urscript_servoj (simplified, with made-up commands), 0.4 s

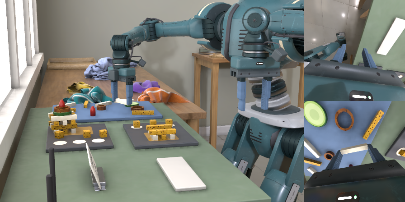R joints 81 68 -90 114 -96 83 32, 401 -306 67, 0 1 -100, -25 97 1, 77. L joints 111 83 -104 134 -83 93 -54, 308 316 157, 0 0 -100, 97 -26 0, 50. Torso joints 416. Base. Camera 999 1126 382, -44 -87 -20, -89 45 0
right: servoj([1.4094, 1.1953, -1.5686, 1.9967, -1.6791, 1.4525, 0.5577])
right: rq_move(77)
left: servoj([1.9362, 1.4529, -1.8166, 2.3381, -1.4571, 1.6283, -0.9455])
left: rq_move(139)
set_torso([0.416])
set_base([0.000, 0.000, 0.0000])

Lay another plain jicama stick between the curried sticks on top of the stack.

right: servoj([1.4193, 0.9383, -1.5428, 2.0219, -1.6864, 1.5177, 0.5424])
right: rq_move(81)
